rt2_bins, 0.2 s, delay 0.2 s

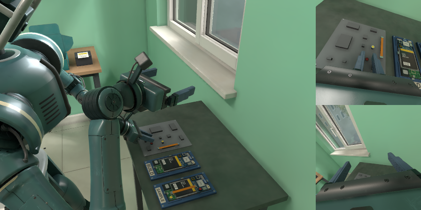R 436 -111 470, 78 60 -16, 59 -80 -12, 110. L 424 218 36, 79 9 -60, 12 -99 1, 21. Base. Camera 299 -669 757, 15 84 -53, 98 -20 -3

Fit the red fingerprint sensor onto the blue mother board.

0 128 128 128 128 128 128 0 128 128 125 128 128 128 206 128 128 128
